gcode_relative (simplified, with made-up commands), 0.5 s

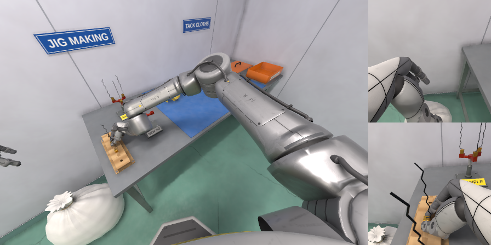R 564 265 46, -21 63 -75, 95 33 1, 2, tips 16 37 134, 17 63 136, 7 47 80, -11 43 71. L 465 526 163, 19 -35 -92, -69 -72 13, 49, tips 11 -6 134, 16 -96 136, 7 -47 80, -11 -43 71. Base. Camera 134 -13 550, 69 -14 -71, -20 -98 0

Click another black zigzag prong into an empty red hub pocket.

T1 G91 G1 X0.1 Y-0.3 Z12.0 A0.0 B0.0 C0.0 S0.1
T1 M100 (thumb) 1.4 9.0 -2.7
T1 M100 (index) 1.4 -7.0 -2.9
T1 M100 (middle) 0.1 0.0 -3.7
T1 M100 (ring) 0.0 0.0 -3.1
T2 G91 G1 X0.0 Y0.0 Z0.0 A0.0 B0.0 C0.0 S49.0
